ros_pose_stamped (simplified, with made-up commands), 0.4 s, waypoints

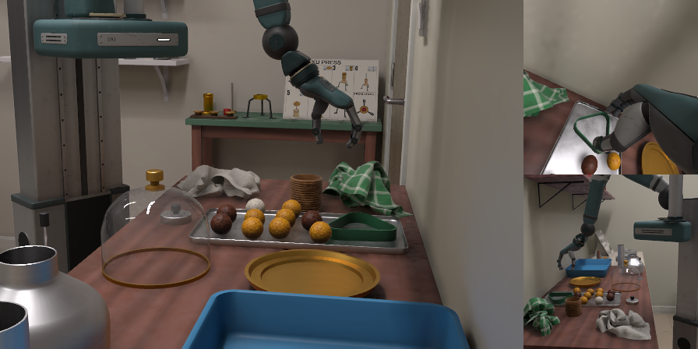R 503 295 197, -4 12 -99, 93 37 0, 54, tips 15 13 124, 21 81 126, 4 82 125. Camera 1352 -769 419, -69 69 -22, 70 71 1
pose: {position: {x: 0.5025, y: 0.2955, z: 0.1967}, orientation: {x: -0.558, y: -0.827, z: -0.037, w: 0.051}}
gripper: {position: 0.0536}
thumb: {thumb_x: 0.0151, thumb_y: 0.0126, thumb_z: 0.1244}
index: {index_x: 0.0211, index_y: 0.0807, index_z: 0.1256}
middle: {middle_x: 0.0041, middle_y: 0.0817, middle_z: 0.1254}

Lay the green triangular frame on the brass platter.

pose: {position: {x: 0.5253, y: 0.2894, z: 0.1062}, orientation: {x: -0.620, y: -0.777, z: -0.069, w: 0.088}}
gripper: {position: 0.0255}
thumb: {thumb_x: 0.0151, thumb_y: 0.0278, thumb_z: 0.1244}
index: {index_x: 0.0211, index_y: 0.0677, index_z: 0.1257}
middle: {middle_x: 0.0041, middle_y: 0.0690, middle_z: 0.1254}
